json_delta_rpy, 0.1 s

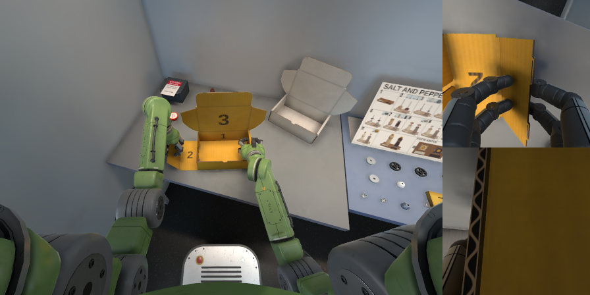R 573 -124 44, 82 1 -57, -1 100 -1, 5, tips 17 -13 145, 18 7 142, -18 7 143, -18 -13 144. L 532 210 45, -1 0 -100, -2 100 0, 8, tips 18 12 144, 18 -12 144, -18 -12 144, -18 12 144. Base. Head 0 57. Camera 97 0 736, 55 0 -84, 0 -100 0

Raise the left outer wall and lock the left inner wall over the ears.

{"right": {"grip": 0.00}, "left": {"position": {"x": 0.2, "y": -7.7, "z": 0.0}, "grip": 0.00}}
